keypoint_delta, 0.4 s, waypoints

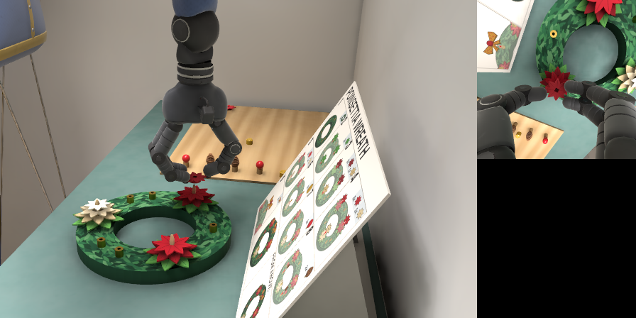R -66 395 831, -1 100 0, -96 0 -28, 27, tips 0 -27 158, 15 22 160, -15 22 160. Base. Camera 476, 1 40 92, 100 -3 0

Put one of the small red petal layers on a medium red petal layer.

R499502500496500499505500502t500501500i500499500m500499499
